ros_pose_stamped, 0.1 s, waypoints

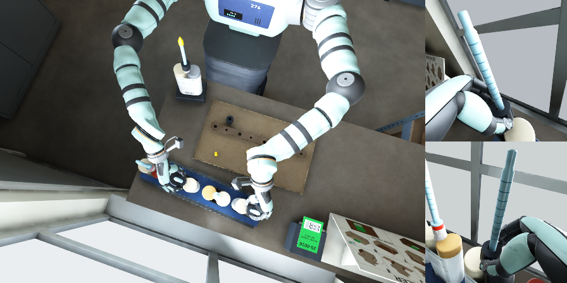R 713 -23 246, -1 57 -82, 100 1 0, 28, tips 13 19 104, 17 59 106, 3 59 106. L 729 221 245, 41 -24 -88, -51 -86 0, 28, tips 13 -19 105, 18 -59 106, 3 -60 106. Base. Camera 721 90 1061, -20 -7 -98, -31 95 0
right_pose: {position: {x: 0.7133, y: -0.0231, z: 0.2455}, orientation: {x: -0.672, y: -0.676, z: -0.211, w: 0.215}}
right_gripper: {position: 0.0282}
right_thumb: {thumb_x: 0.0125, thumb_y: 0.0186, thumb_z: 0.1044}
right_index: {index_x: 0.0174, index_y: 0.0594, index_z: 0.1055}
right_middle: {middle_x: 0.0033, middle_y: 0.0594, middle_z: 0.1056}
left_pose: {position: {x: 0.7290, y: 0.2212, z: 0.2453}, orientation: {x: 0.935, y: -0.257, z: 0.236, w: 0.063}}
left_gripper: {position: 0.0282}
left_thumb: {thumb_x: 0.0130, thumb_y: -0.0186, thumb_z: 0.1047}
left_index: {index_x: 0.0180, index_y: -0.0589, index_z: 0.1057}
left_middle: {middle_x: 0.0031, middle_y: -0.0600, middle_z: 0.1057}
base: {forward: 0.0000, left: 0.0000, turn_left: 0.000}

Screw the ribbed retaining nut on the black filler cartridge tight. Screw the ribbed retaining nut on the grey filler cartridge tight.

right_pose: {position: {x: 0.7134, y: -0.0233, z: 0.2450}, orientation: {x: -0.673, y: -0.675, z: -0.213, w: 0.214}}
right_gripper: {position: 0.0113}
right_thumb: {thumb_x: 0.0135, thumb_y: 0.0302, thumb_z: 0.1021}
right_index: {index_x: 0.0174, index_y: 0.0525, index_z: 0.1037}
right_middle: {middle_x: 0.0033, middle_y: 0.0560, middle_z: 0.1043}
left_pose: {position: {x: 0.7295, y: 0.2211, z: 0.2451}, orientation: {x: 0.934, y: -0.262, z: 0.234, w: 0.061}}
left_gripper: {position: 0.0111}
left_thumb: {thumb_x: 0.0135, thumb_y: -0.0303, thumb_z: 0.1019}
left_index: {index_x: 0.0171, index_y: -0.0523, index_z: 0.1038}
left_middle: {middle_x: 0.0036, middle_y: -0.0571, middle_z: 0.1042}
base: {forward: -0.0003, left: 0.0004, turn_left: 0.000}
